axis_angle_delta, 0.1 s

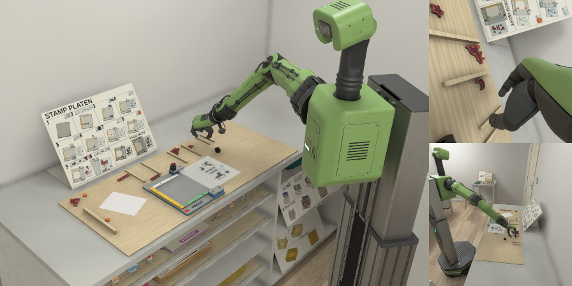R 290 -755 61, -12 -44 -89, 92 -39 7, 21, tips 14 22 124, 15 72 125, 7 43 74, -10 40 66. Base. Camera 617 1076 1067, -18 -85 -49, -98 20 2

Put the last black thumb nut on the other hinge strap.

position: -1.0 1.1 0.0; rotation: -0.82 0.56 0.06 11.3; gripper: 2.1; thumb: 0.0 0.0 0.0; index: 0.0 -0.1 0.0; middle: 0.0 0.0 0.0; ring: 0.0 0.0 0.0
base: 0.0 0.0 0.0
